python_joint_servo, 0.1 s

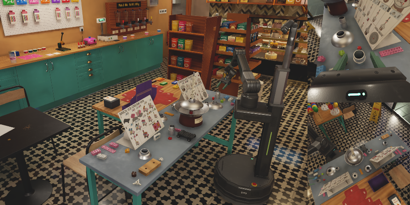R joints 72 71 50 42 96 43, 324 -483 118, 47 67 -57, 82 -57 0, 70. Torso joints 531. Base. Camera 262 2199 1093, 26 -87 -41, -96 -29 0
arm.servo_j([1.249, 1.244, 0.881, 0.726, 1.682, 0.755])
arm.gripper.move(0.070)
torso.move(0.531)
base.move(0.000, 0.000, 0.000)

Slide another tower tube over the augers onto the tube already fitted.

arm.servo_j([1.234, 1.255, 0.907, 0.733, 1.646, 0.741])
